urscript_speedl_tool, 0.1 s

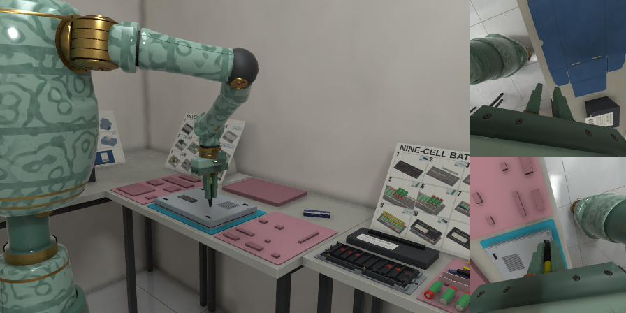R -71 388 1165, 2 100 0, -75 1 -66, 12. L -761 307 1356, 0 100 1, -25 -1 97, 22. Base. Camera 506, 0 22 97, 100 -1 0

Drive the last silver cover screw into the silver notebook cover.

speedl(in_tool([-0.009, 0.009, 0.000, -0.05, 0.06, 2.24]), a=5) # right
rq_move(254) # right
speedl(in_tool([0.000, 0.000, 0.000, 0.00, 0.00, 0.00]), a=5) # left
rq_move(204) # left
set_base([0.000, 0.000, 0.00])
